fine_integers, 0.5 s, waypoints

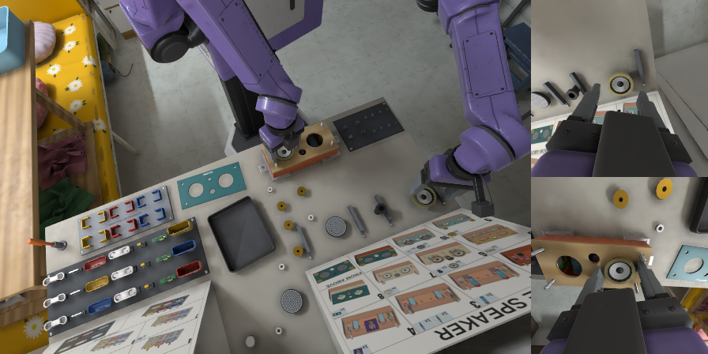R 367 -135 67, 0 0 -100, 4 -100 0, 63. L 661 82 70, 5 -5 -100, 68 74 0, 67. Base. Camera 643 -291 685, -36 11 -93, 54 83 -11
36720,-13520,6674,-31391,-644,-14,6334,66084,8175,6985,11173,28668,-467,6716,0,0,0

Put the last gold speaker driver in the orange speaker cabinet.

38659,-14536,11123,-31390,-646,-24,6334,66293,8314,3900,11173,28669,-466,6716,0,-1,2
